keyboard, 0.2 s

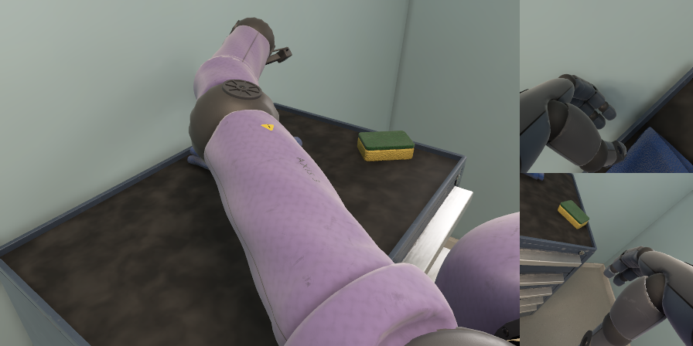R 441 246 426, 0 100 0, -11 0 99, 83, tips 17 -11 104, 26 92 107, 7 92 107. L -71 328 780, -2 99 17, 65 14 -75, 28, tips 17 -18 106, 26 -62 107, 7 -62 107. Camera 407, -1 53 85, 100 2 0

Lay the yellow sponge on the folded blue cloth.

L> d25 r7 s5 k1 e3 z25 thumb 0 17 0 index 0 -17 0 middle 0 -16 0
